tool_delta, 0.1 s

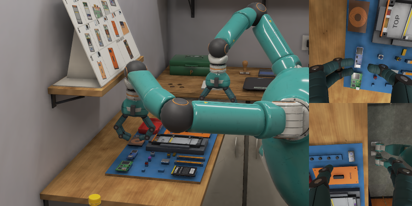R 222 616 1829, 0 100 -1, 97 0 -24, 126, tips 0 -75 146, 12 74 147, -12 74 147. L -80 634 1588, -5 100 2, 98 5 -17, 28, tips 0 23 129, 12 -22 131, -12 -22 131. Base. Camera 1602, -1 30 95, 100 2 0

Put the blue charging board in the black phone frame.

R500500500t500500500i500500500m500500500 L494494518501500506501t500500500i500500500m500500500 B500500500
